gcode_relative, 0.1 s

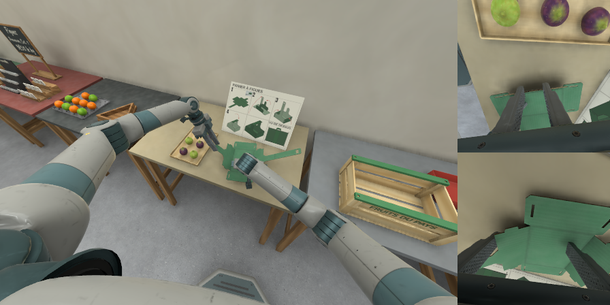R 679 26 825, 58 -4 -81, -3 100 -6, 128. L 721 220 893, 2 -41 -91, 100 3 0, 35. Base. Head 13 49. Camera 132 19 1555, 64 14 -76, 22 -98 0

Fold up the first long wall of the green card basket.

T1 G91 G1 X0.0 Y0.0 Z0.0 A-0.1 B0.2 C-0.1 S128.0
T2 G91 G1 X0.3 Y-12.2 Z6.8 A-2.4 B0.2 C-0.1 S32.6
